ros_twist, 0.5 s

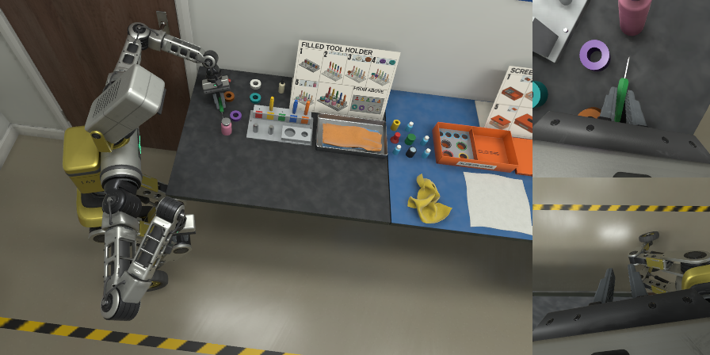R 208 -326 182, 0 0 -100, -100 7 0, 25. L 424 327 18, 12 -43 -90, -99 2 -14, 17. Base. Camera 317 -815 1387, 15 48 -87, 98 -20 6

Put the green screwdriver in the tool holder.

right_twist: {linear: {x: 0.000, y: 0.000, z: 0.000}, angular: {x: 0.00, y: 0.00, z: 0.00}}
right_gripper: {position: 0.025}
left_twist: {linear: {x: 0.000, y: 0.000, z: 0.000}, angular: {x: 0.01, y: -0.01, z: 0.00}}
left_gripper: {position: 0.031}
cmd_vel: {linear: {x: 0.000, y: 0.000}, angular: {z: 0.000}}
